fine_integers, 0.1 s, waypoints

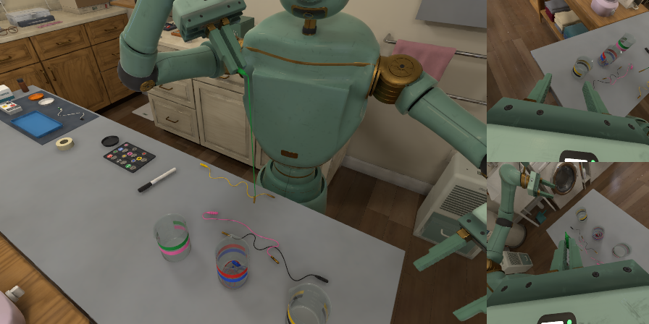R 483 -55 417, 32 64 -70, 79 -59 -17, 7. L 637 320 216, 47 -60 -64, -78 -62 1, 60. Camera 905 130 593, -70 -28 -65, -38 93 0
48251,-5478,41733,-22918,-10562,-8219,653,63701,31992,21595,22972,-11091,10698,6023

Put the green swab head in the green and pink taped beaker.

53672,-10808,45733,-23888,-8499,-8391,0,63734,31968,21694,22976,-11100,10668,6023
